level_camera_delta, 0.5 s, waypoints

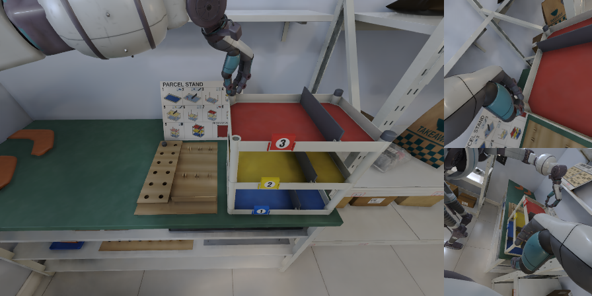R 523 193 196, 0 100 0, -95 0 33, 33, tips 21 31 153, 29 85 155, 6 85 154. L 36 225 538, -9 99 10, -71 0 -71, 11, tips 22 -43 152, 34 -73 154, 7 -75 154. Base. Head -1 42. Camera 595, 0 67 74, 100 0 0

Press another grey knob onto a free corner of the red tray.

R499500501i500500499 L497503503494500494489t502471488i497516494m500517491 B500500500 E501500
